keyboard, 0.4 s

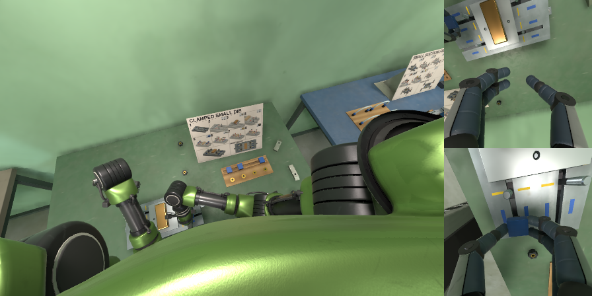R -155 853 42, 1 100 1, -24 0 97, 29, tips 0 -23 145, 12 22 147, -12 23 146. L -381 667 136, 0 100 0, -100 0 4, 26, tips 0 22 146, 12 -21 146, -12 -20 146. Base. Camera 939, 0 90 43, 100 0 0

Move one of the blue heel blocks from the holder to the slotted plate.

R> a3 f5 s2 q1 x15
